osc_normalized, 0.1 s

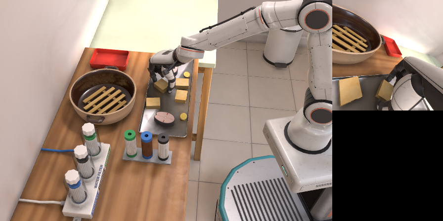R 551 -344 25, -1 -1 -100, 53 -85 1, 42, tips 21 23 177, 22 110 178, 9 62 106, -14 57 94, -30 55 85. Base. Camera 748 704 1048, -14 -65 -74, -98 19 1

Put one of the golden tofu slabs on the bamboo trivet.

[0.000, 0.000, 0.000, 0.000, 0.000, 0.000, 0.50, 0.000, 0.009, 0.000, 0.000, -0.007, 0.000, 0.000, 0.000, 0.000, 0.000, 0.000, 0.000, 0.000, 0.000, 0.000, 0.000, 0.000, 0.000]
